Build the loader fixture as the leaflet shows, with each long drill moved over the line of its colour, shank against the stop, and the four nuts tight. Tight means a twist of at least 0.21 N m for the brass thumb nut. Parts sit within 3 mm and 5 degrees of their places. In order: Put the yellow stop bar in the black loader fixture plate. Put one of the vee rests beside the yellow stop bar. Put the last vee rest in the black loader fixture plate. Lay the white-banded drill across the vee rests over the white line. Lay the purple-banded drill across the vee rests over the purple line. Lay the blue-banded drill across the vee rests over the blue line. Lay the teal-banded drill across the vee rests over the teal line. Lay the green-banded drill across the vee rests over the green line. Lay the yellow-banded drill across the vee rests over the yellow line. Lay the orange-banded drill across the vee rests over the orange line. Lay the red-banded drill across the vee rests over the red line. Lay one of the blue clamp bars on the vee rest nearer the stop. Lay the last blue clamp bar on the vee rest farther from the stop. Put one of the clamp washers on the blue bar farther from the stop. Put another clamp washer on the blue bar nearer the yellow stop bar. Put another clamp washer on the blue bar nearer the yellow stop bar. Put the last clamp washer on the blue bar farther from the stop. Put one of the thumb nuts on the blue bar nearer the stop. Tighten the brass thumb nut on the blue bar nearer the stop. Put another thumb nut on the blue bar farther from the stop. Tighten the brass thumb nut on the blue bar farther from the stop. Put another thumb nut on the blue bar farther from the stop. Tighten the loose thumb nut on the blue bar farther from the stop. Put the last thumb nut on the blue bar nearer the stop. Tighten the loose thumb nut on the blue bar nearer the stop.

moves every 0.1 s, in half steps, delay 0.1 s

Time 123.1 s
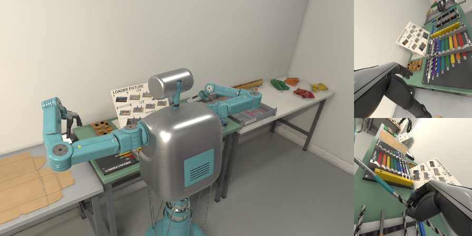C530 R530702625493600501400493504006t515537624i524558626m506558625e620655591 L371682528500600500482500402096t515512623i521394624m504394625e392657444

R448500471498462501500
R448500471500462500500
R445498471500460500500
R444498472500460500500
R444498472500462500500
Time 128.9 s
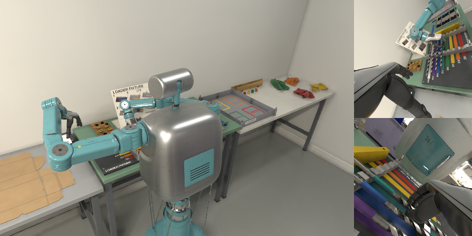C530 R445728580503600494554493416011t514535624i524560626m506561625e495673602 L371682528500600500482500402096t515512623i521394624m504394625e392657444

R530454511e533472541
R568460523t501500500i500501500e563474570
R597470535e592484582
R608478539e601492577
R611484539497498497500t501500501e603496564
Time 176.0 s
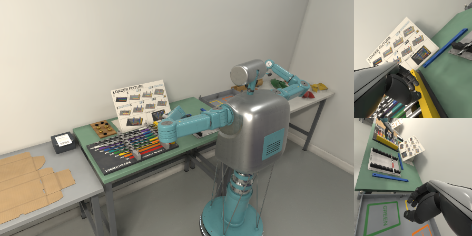C530 R650682701500600500402500518019t515530625i524563625m507564626e722659653 L494717604490599513558517420014t515468624i523438626m507438626e493663507

L579500579497500497500
L581500578496500498500
L584502576t500501500
L587500573499502498500e507518639
L588500572499502498500e520514636
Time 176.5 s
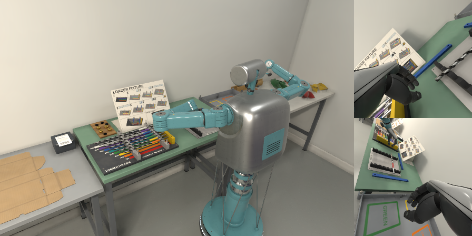C530 R650682701500600500402500518019t515530625i524563625m507564626e722659653 L515717624491599511558514419015t515468625i523438626m507438626e486670542

L588504572497500497500e533514633
L587508573497500497500e544516624
L583514571e551518611
L574518568499502498500e556520595
L562522560e551518575
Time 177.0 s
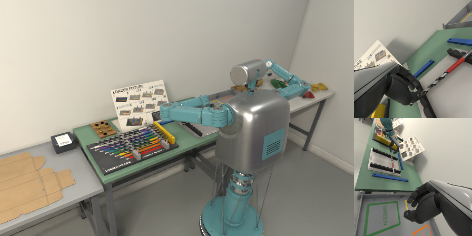C530 R651682701500600500402500518019t515530625i524563625m507564626e722659653 L537719643493599509558511419015t515469625i523438626m507438626e495674575

L549520548499500498500e543514556
L534516534e530510538
L521510521
L509504511
hold
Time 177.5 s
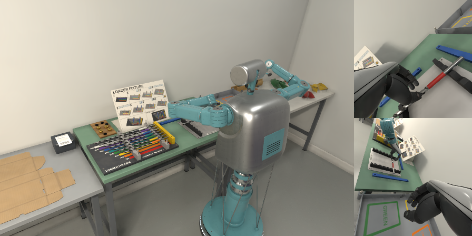C530 R651682701500600500402500518019t515530625i524563625m507564626e722659653 L549723654494600508558510419015t514469625i523438626m507438626e505677589

hold
L500512500500502500500
L500524500
L500528500501502502500
L500524500
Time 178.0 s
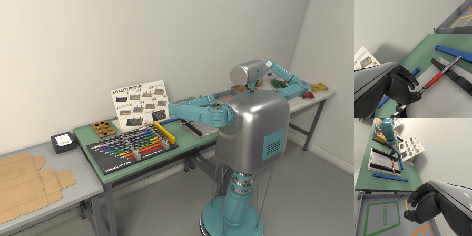C530 R651682701499600500402499518019t515530625i524563625m507564626e722659653 L549726655494600508557510418015t514469625i523438626m507438626e505678589

L500520500
L500516500
hold
L500504500
hold
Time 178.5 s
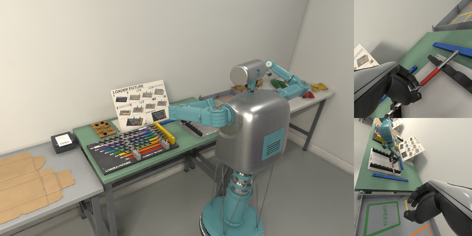C530 R650682701499600500402499518019t515530625i524563625m507564626e722659653 L549730655494599509556511418015t514469625i523438626m507438626e506681589

Lt501494500i500507500m500506500
hold
Li500508499m500506499
Lt500498500i500504499m500502499
Lt501491497i499507497m499505497
Lt502484494i498510496m499508496
Lt502479492i497512495m499510495
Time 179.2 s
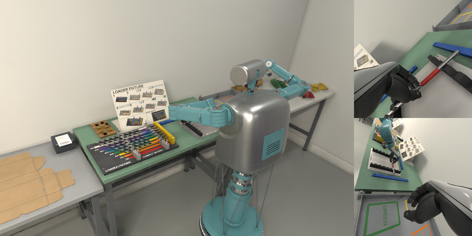C530 R650682701499600500402499518019t515530625i524563625m507564626e722659653 L549731655494599509556511418008t515465625i524442626m507442626e506681589

hold
Lt502481493
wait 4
L502498499
hold
hold
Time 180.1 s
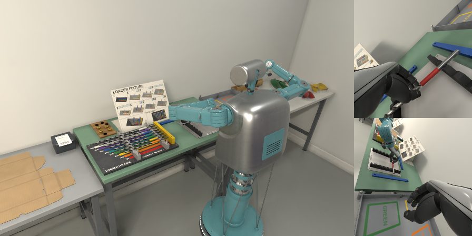C530 R650682701499600500402499518019t515530625i524563625m507564626e722659653 L549731655494599509556511418006t515464624i524443626m506443625e506681589

hold
L502478499
L502456499
L496430498e490458504
L485418492e482450494
L455434473e462462462
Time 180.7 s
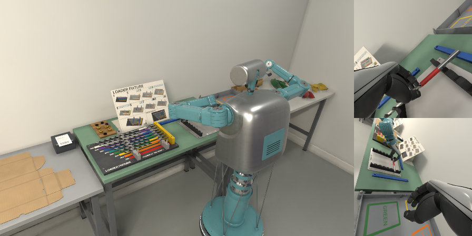C530 R651682701499600500402499518019t515530625i524563625m507564626e722659653 L549723654494599509556511418006t515464624i523443626m506443625e505677589

L424468452503500500500e442480423
L404492441e435490397
L401498438501500502500e443490388
L404498438501500502500e453492382
L405498436501500502500e462488377
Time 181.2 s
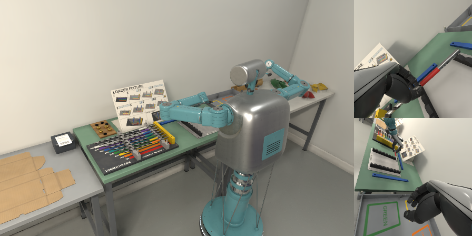C530 R650682701499600500402499518019t515530625i524563625m507564626e722659653 L530714643493599510556512418006t515464624i523444626m506443625e492671570

L407500432501500502500e474484375
L410500430503500503500e485484370
L413500424e498484367
L417498419501498502500e509480363
L423498414501498502500
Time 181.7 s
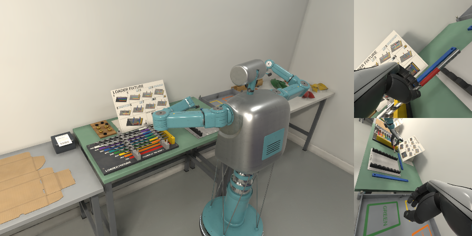C530 R650682701499600500402499518019t515530625i524563625m507564626e722659653 L506714625492599512556515418006t515464624i523444626m506443625e486668536

L428500411
L435500406501500502500
L439498402504500502500
L444498398
L448500397
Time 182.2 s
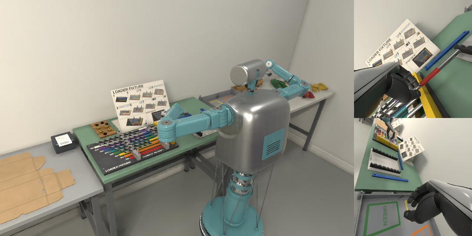C530 R650682701499600500402499518019t515530625i524563625m507564626e722659653 L488714601490598515556517419006t515464624i523444626m506443625e496661502

L448500397501500502500e579472414
L451498397e579472426
L452498399
L455500402501500502500
L458500415
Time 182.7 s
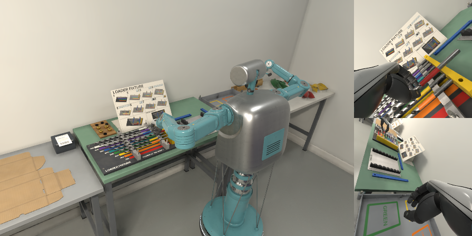C530 R650682701499600500402499518019t515530625i524563625m507564626e722659653 L475714575490598516556519419006t515464624i523444626m506443625e516653481

L467502431501498502500
L479510457
L490516479
L496512493
hold
